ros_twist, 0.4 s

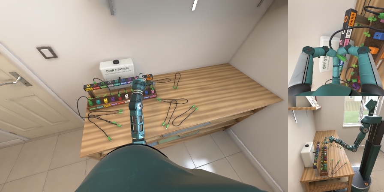R 644 -114 239, 93 -18 -32, -24 34 -91, 7, tips 0 -8 133, 11 6 137, -13 7 137. Base. Camera 104 -18 708, 62 -15 -77, -24 -97 0

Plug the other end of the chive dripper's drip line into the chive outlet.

twist: {linear: {x: 0.228, y: 0.008, z: 0.002}, angular: {x: -0.66, y: -0.22, z: 0.56}}
gripper: {position: 0.000}
thumb: {thumb_x: 0.000, thumb_y: 0.000, thumb_z: 0.000}
index: {index_x: 0.000, index_y: 0.000, index_z: 0.000}
middle: {middle_x: 0.000, middle_y: 0.000, middle_z: 0.000}
cmd_vel: {linear: {x: 0.000, y: 0.000}, angular: {z: 0.000}}
